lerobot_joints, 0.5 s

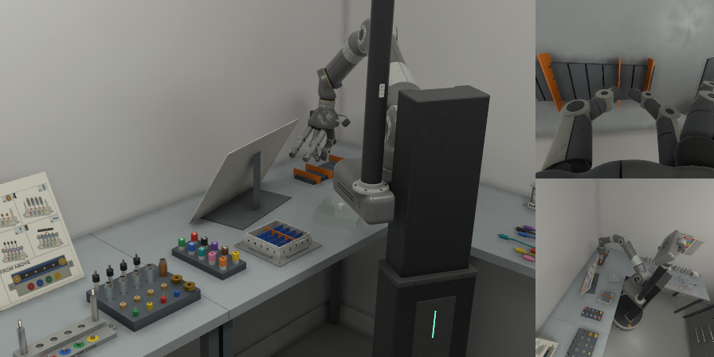R joints 10 58 12 70 -23 67 -140, 724 -7 85, -7 11 -99, -51 85 13, 11, tips 0 -18 176, 30 123 159, 0 16 178, -30 125 157. Torso joints 858. Camera -1583 871 976, 89 -26 -37, -28 -96 1
{"j1.pos": 9.8, "j2.pos": 58.2, "j3.pos": 11.7, "j4.pos": 69.9, "j5.pos": -23.0, "j6.pos": 66.6, "j7.pos": -139.8, "grip.pos": 7, "thumb_x.pos": 0.0, "thumb_y.pos": -18.2, "thumb_z.pos": 175.5, "index_x.pos": 30.3, "index_y.pos": 122.8, "index_z.pos": 158.8, "middle_x.pos": 0.0, "middle_y.pos": 16.3, "middle_z.pos": 178.0, "ring_x.pos": -30.3, "ring_y.pos": 125.0, "ring_z.pos": 156.6, "t1.pos": 857.9}

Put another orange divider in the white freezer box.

{"j1.pos": 9.5, "j2.pos": 61.7, "j3.pos": 11.5, "j4.pos": 66.5, "j5.pos": -23.2, "j6.pos": 65.9, "j7.pos": -139.7, "grip.pos": 8, "thumb_x.pos": 0.0, "thumb_y.pos": -18.1, "thumb_z.pos": 175.5, "index_x.pos": 30.3, "index_y.pos": 125.3, "index_z.pos": 156.4, "middle_x.pos": 0.0, "middle_y.pos": 16.6, "middle_z.pos": 178.2, "ring_x.pos": -30.3, "ring_y.pos": 124.3, "ring_z.pos": 156.4, "t1.pos": 857.9}
